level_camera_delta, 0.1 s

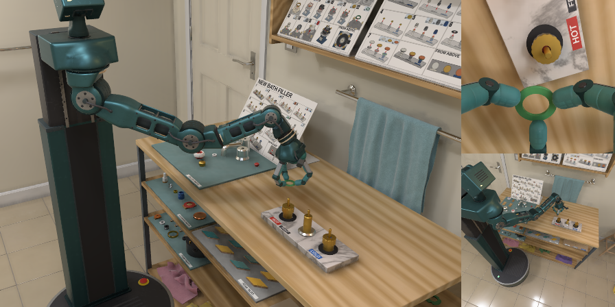R 203 774 1418, 0 100 0, -95 0 31, 35, tips 0 -28 137, 21 12 136, -21 12 137. Base. Camera 899, 1 42 91, 100 -1 0

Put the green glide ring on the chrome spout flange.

R500500501500500500485t500505497i495495497m505495497 B500500478
